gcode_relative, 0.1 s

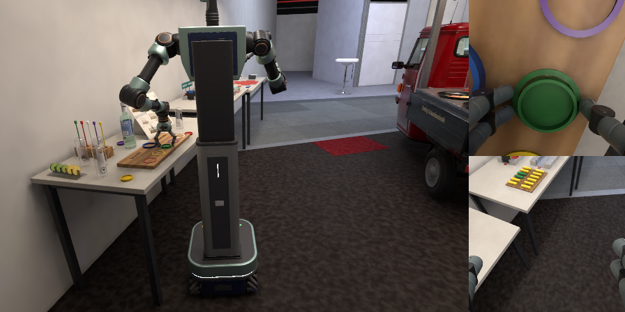R 580 -259 1296, 74 18 -64, 23 -97 0, 126, tips 0 -75 146, 12 74 147, -12 74 147. L 189 330 844, 2 1 -100, 0 -100 -1, 66, tips 0 42 146, 12 -41 146, -12 -41 146. Base. Camera -1471 -56 1430, 93 -2 -38, -3 -100 -2

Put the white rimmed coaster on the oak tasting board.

T2 G91 G1 X0.2 Y0.2 Z6.9 A0.0 B0.0 C0.0 S67.6
